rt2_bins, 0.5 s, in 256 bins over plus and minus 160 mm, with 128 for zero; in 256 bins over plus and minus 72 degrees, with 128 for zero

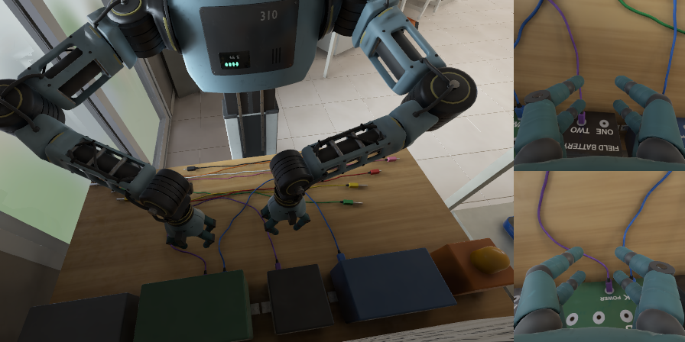R 406 -199 93, 1 0 -100, 10 100 0, 38, tips 19 -27 131, 19 27 131, -19 28 131, -19 -27 131. L 399 33 94, 1 0 -100, -8 100 0, 38, tips 19 27 131, 19 -27 131, -19 -27 131, -19 28 131. Base. Camera 642 -50 674, -59 5 -81, 13 99 -4

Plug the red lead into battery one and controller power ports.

0 87 95 127 128 128 74 167 128 128 128 128 128 128 128 128 128 128 128 128 82 214 126 128 128 183 169 128 128 128 128 128 128 128 128 128 128 128 128 128 128 128
